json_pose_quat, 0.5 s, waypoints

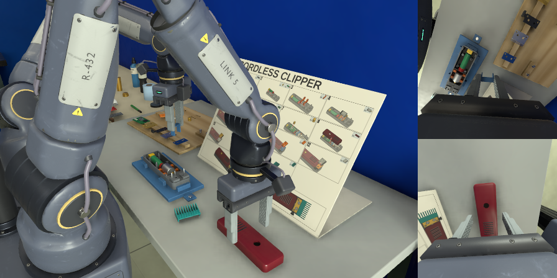R 348 -299 40, 0 0 -100, -100 2 0, 68. L 407 74 111, 0 1 -100, 91 42 0, 29. Base. Camera 17 -665 469, 50 74 -44, 82 -57 -3
{"right": {"position": [0.348, -0.299, 0.040], "rotation": [0.001, 0.700, -0.714, 0.001], "gripper": 0.068}, "left": {"position": [0.407, 0.074, 0.111], "rotation": [0.001, -0.537, -0.843, -0.003], "gripper": 0.029}, "base": [0.000, 0.000, 0.000]}

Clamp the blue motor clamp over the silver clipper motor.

{"left": {"position": [0.342, 0.005, 0.097], "rotation": [-0.001, -0.692, -0.722, -0.002], "gripper": 0.021}}
